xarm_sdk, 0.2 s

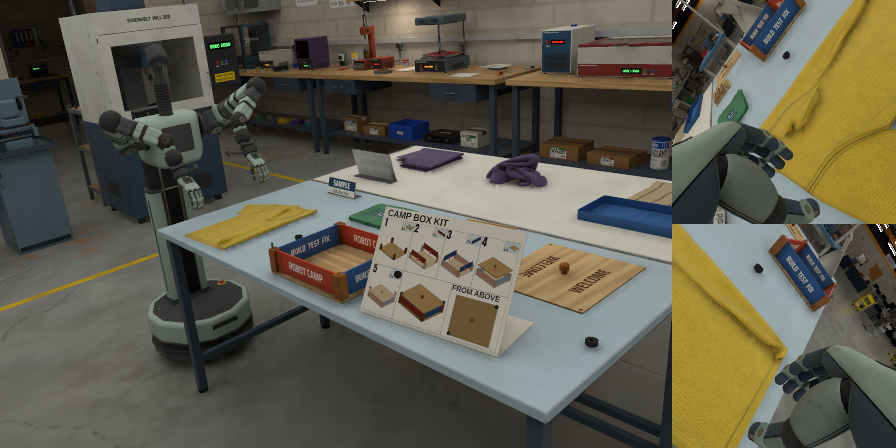R 581 -187 929, 0 -1 -100, 100 0 0, 43, tips 13 11 105, 18 66 105, 4 67 106, -11 67 102. L 494 161 927, 0 0 -100, -100 0 0, 44, tips 13 -11 104, 18 -67 105, 4 -67 105, -11 -67 103. Base. Camera 2690 -1188 1613, -73 59 -34, 65 75 -10
right.set_servo_cartesian([581.0, -186.8, 928.8, 179.7, 0.3, 89.9])
right.set_gripper_position(452)
right.move_thumb(12.9, 11.1, 104.6)
right.move_index(17.6, 66.1, 105.2)
right.move_middle(3.6, 67.0, 105.7)
right.move_ring(-10.6, 67.2, 102.2)
left.set_servo_cartesian([494.4, 160.8, 926.8, 180.0, 0.0, -90.0])
left.set_gripper_position(459)
left.move_thumb(12.8, -10.8, 104.3)
left.move_index(17.8, -67.0, 105.4)
left.move_middle(3.7, -66.9, 104.9)
left.move_ring(-10.7, -67.1, 102.6)
base.move(0.0, 0.0, 0.0)

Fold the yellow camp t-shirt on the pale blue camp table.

right.set_servo_cartesian([566.5, -188.4, 911.6, 179.9, 0.3, 89.9])
right.set_gripper_position(375)
right.move_thumb(12.9, 14.7, 104.6)
right.move_index(17.7, 62.3, 105.2)
right.move_middle(3.5, 62.9, 105.6)
right.move_ring(-10.6, 62.1, 102.2)
left.set_servo_cartesian([472.8, 160.5, 910.0, 179.8, 0.0, -90.0])
left.set_gripper_position(387)
left.move_thumb(12.8, -14.8, 104.3)
left.move_index(17.8, -62.8, 105.4)
left.move_middle(3.7, -63.2, 104.9)
left.move_ring(-10.7, -63.0, 102.6)
